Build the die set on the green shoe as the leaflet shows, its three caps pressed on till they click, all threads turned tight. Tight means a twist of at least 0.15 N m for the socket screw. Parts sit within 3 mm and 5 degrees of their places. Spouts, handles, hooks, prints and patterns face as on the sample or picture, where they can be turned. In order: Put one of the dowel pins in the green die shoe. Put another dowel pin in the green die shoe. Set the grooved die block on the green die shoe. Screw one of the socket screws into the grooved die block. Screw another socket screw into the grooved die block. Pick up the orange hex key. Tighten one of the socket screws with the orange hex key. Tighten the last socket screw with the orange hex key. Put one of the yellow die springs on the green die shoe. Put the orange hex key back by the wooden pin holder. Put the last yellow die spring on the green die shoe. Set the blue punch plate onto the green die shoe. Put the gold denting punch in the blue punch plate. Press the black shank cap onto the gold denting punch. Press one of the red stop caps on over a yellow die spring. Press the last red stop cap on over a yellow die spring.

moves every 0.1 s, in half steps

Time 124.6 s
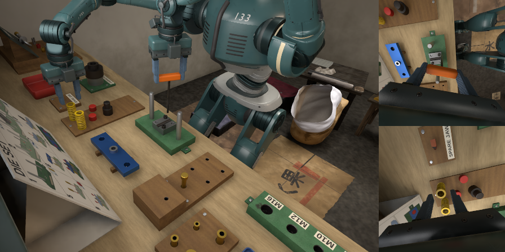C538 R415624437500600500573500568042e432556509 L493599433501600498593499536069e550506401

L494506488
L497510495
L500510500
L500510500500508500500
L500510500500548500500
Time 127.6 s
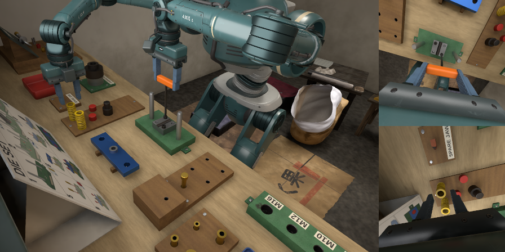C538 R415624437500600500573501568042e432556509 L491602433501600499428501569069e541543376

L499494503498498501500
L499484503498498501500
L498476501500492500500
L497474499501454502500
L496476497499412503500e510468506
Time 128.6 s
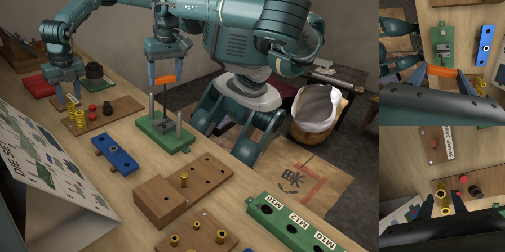C538 R415624438500600500573500568042e432556509 L490599429500600498415499448069e544533378

L498500479500388500500e516474505
L500500478500388500500e516474505
L500500478502386499500e517474507
L500500478500386500500e518472509
L502500478500386500500e516472510
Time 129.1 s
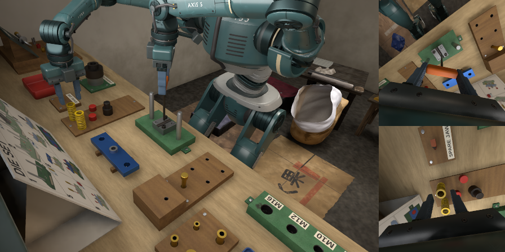C538 R415624438500600500573500568042e432556509 L490599423501600498503498400069e549526380

L502498481500386500500e515472512
L502500483500386500500e515470515
L502500487500388500500e512468519
L503500489500388500500e511468521
L503500494500386500500e509468527
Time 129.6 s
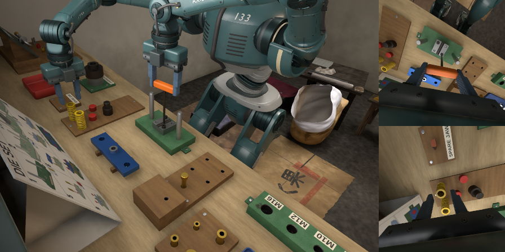C538 R415624438500600500573501568042e432556509 L491599419501600499589498454069e552518385

L503500496500386500500
L502500499498386501500
L503500501498394501500e503480519
L503500501500434500500
L500500500500476500500
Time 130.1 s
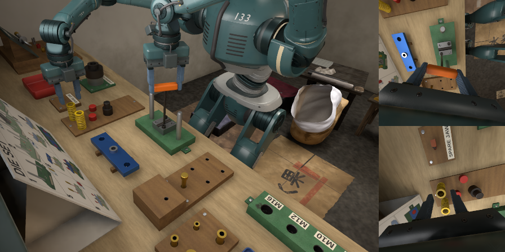C538 R415624438500600500573501568042e432556509 L492599419501600498594500533069e553512390

L499498498500496500500
L500498500
hold
hold
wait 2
R498514496 L499504498
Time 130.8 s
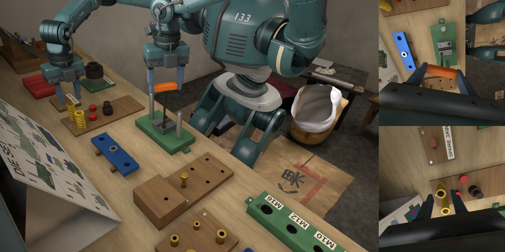C538 R415625437500600499573501568042e432556509 L492599419501600498594500535069e553512390

R499528494 L499508498502500499500
R500532496 L499512498
R499526498500500500460 L500514500500508500500
R500516500500500500460 L500512500500548500500
R500506500499498498463 L497512499500590500500e495532469
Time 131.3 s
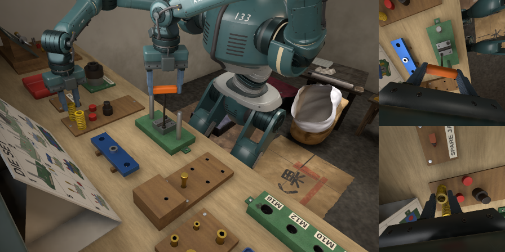C538 R414631437500600500573500568029e432559508 L491601419501600498598499521069e552514388

L496512497500612500500e494538467
R499502498500500500500 L497512499501616502500e494540467
L497512499501618502500e495540469
L497512499500618500500e494538471
L496512500500618500500e493538474
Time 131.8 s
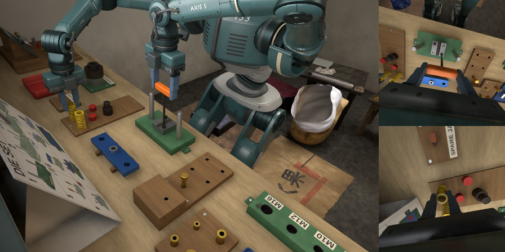C538 R414631437500600500573500569026e432559508 L491601419501600498558498418069e551523381

L498512501500616500500e492538477
L498512501500616500500e493536479
L498512501502618499500e495534482
L498512501502618499500e493534483
L499512503501616502500e494534485
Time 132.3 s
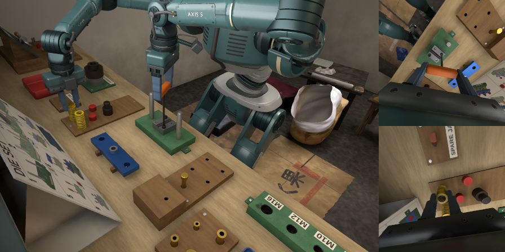C538 R414631437500600500573500569026e432559508 L490601420501600499456499410069e549532376

L501512502501616502500e494534485
L501512502501618502500e495532487
L501512502500618500500e496528488
L501512502500618500500e494530489
L501512502500618500500e496530488
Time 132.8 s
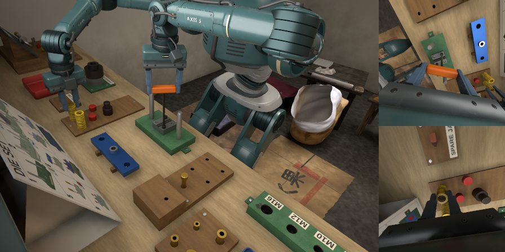C538 R414631437500600500573500569026e432559508 L490601421501600499400501497069e548539373

L503512501501618502500e499528489
L503512501501616502500e501528488
L502508499500608500500e498524492
L500506500500570500500e498512496
L500506500500528500500
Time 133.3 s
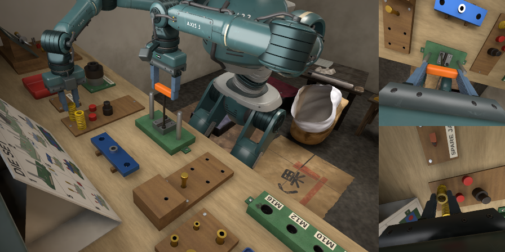C538 R414631437500600500573500569026e432559508 L491601421501600499430501571069e548544371

hold
hold
L500502500500500500500
R500498500 L500496500500496500500
R500484500 L501484497500496500500
R503466501 L502472490500496500500
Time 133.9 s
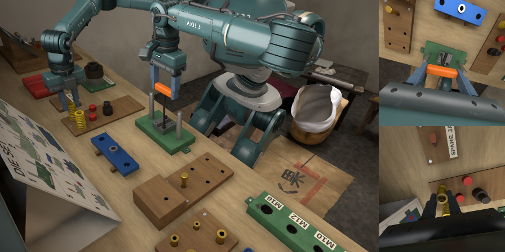C538 R414631437500600500573500569026e432558508 L491601421501600499429501570069e548543371

R519452506 L507472469500480500500
R538448512e502464521 L514478445500462500500
R569448516 L522482416500446500500
R598454515 L526482394500434500500
R613458500 L523486384500428500500e569498477
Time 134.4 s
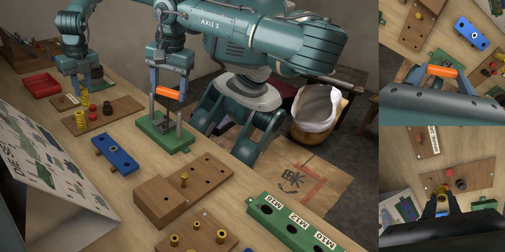C538 R429617440500600499573501569026e433550514 L495594403500600500408501538069e561542366

R618458484 L520490382499426498500e561498484
R618458470 L515498382499424498500e547506487
R615460465 L508508381497426499500e533510490
R614462463 L498518384498428501500e519512493
R614462463 L495524390500430500500e504514495
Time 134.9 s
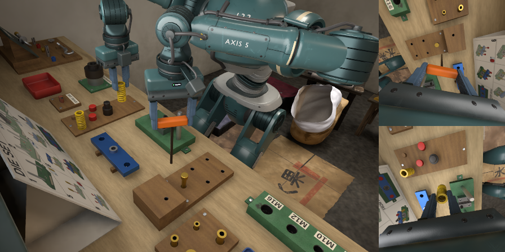C538 R457607433500600500573500568026e437541503 L497594374501600499403501476069e572544362

R613462462 L493524404500440500500e494514497
R615462461500500500500 L493522422497452499500e490510498
R613470457 L493514447497468499500
R609482454 L496508471498480501500
R594498456 L497504486
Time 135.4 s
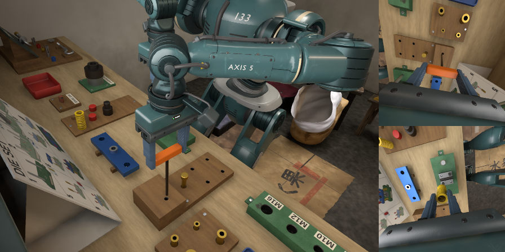C538 R490598421499600501573500568026e449534483 L495599353501600499424500435069e570546362

R575510459
R549516468 L500500500500500500500
R526514480
R511506490
hold
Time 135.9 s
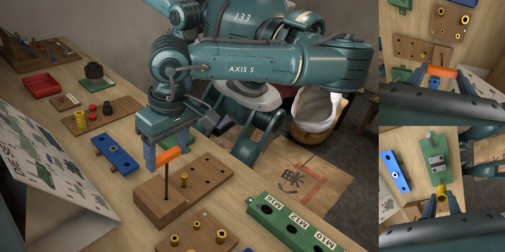C538 R502601414500600500573500568026e456535472 L495599352501600499425500434069e570547362

R500500500
hold
R498500501
hold
R498500501
R498500501
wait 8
R502500499
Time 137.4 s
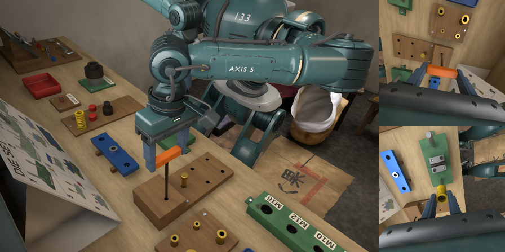C538 R502601414500600500573500568026e456535472 L495599352501600499425500434069e570547362

hold
hold
hold
R500502500 L498502501
R500506500502500499500 L498506501
R500512500 L498512501
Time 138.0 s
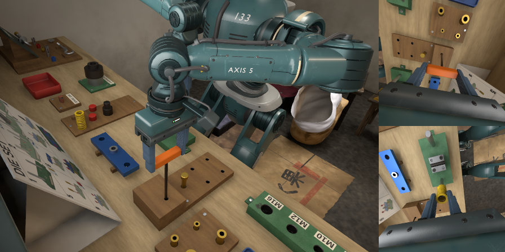C538 R502602414500600501573500568026e456535472 L495600352501600499425500434069e570547362

R500520500 L500514500
R500532500e500508496 L500514500
R500544500e499512494 L500512500
R500560500 L500508500
R500574500
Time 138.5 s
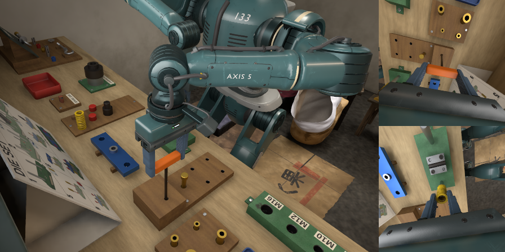C538 R502614414500600501573499568026e456539470 L495603352501600499425500434069e570548361

R501576502
R503568501
R502546499
R500526500
R500510500
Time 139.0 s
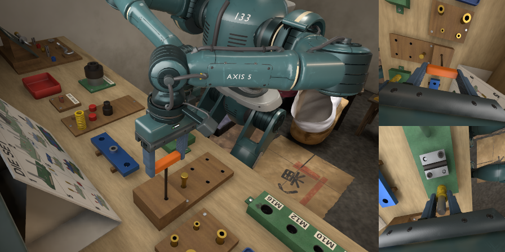C538 R502627414500600501573499568026e456547467 L495603352501600499425500434069e570548361

hold
R500500500
hold
R500502500500500500516
hold
R500500500
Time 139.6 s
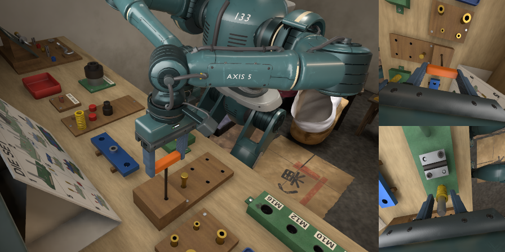C538 R502628414500600501573499568042e456547467 L495603352501600499425500434069e570548361

hold
R500496500 L500502500
R500482500 L500512500
R498466501 L500524500
R490456507 L500532500
